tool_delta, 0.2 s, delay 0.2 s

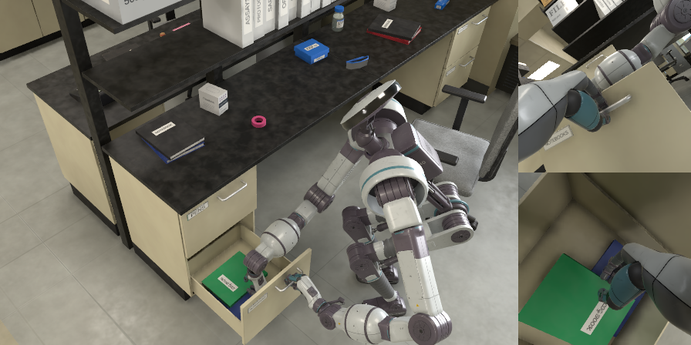R -62 2101 1448, -51 73 44, 55 68 -49, 24, tips 22 42 150, 30 86 156, 6 87 156. L 133 1953 1349, -57 58 58, 41 81 -41, 0, tips 21 -48 152, 29 -67 153, 5 -65 154. Camera 2319, 0 69 72, 100 1 0

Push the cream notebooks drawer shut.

R486437443513481481521t499484503i499506499m500504498 L499497497500500500500t502472488i500514494m501510495
